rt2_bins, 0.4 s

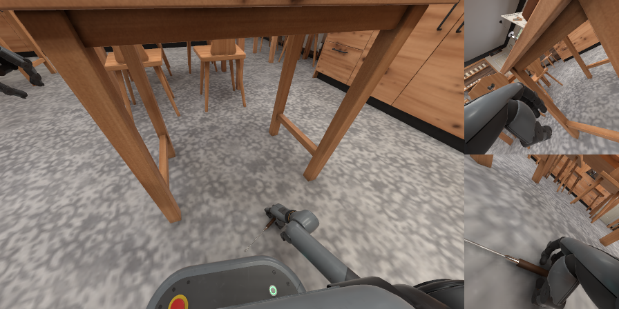R 406 -255 1, 0 1 -100, 94 35 0, 14, tips 17 25 107, 26 68 109, 6 44 75, -13 40 66. L 584 442 623, 29 -18 -94, -80 49 -34, 26, tips 17 -25 123, 25 -68 125, 6 -68 124, -13 -40 67. Base. Camera 130 -11 776, 70 -9 -71, -13 -99 0

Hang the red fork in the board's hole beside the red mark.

0 128 128 126 128 128 128 216 128 128 128 128 128 128 128 128 128 128 128 128 128 128 128 128 128 128 186 128 128 128 128 128 128 128 128 128 128 128 128 128 128 128
